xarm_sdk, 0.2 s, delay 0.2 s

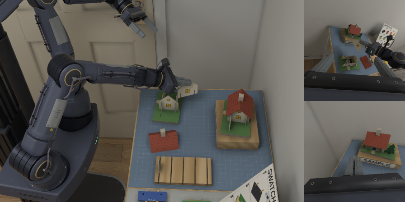R 522 275 988, 78 43 -45, 47 -88 0, 2. L 333 433 1094, 76 -43 -48, -22 -87 43, 110. Base. Camera 697 -864 2136, -19 65 -74, 97 22 -6
right.set_servo_cartesian([522.0, 274.5, 987.9, -179.4, -63.2, 27.8])
right.set_gripper_position(13)
left.set_servo_cartesian([332.9, 433.2, 1093.9, 137.9, -49.7, 20.2])
left.set_gripper_position(850)
base.move(0.0, 0.0, 0.0)

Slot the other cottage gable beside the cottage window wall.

right.set_servo_cartesian([475.7, 323.6, 987.9, -180.3, -62.9, 12.4])
right.set_gripper_position(0)
left.set_servo_cartesian([333.3, 432.9, 1093.8, 137.9, -49.8, 20.2])
base.move(0.0, -0.2, 0.0)
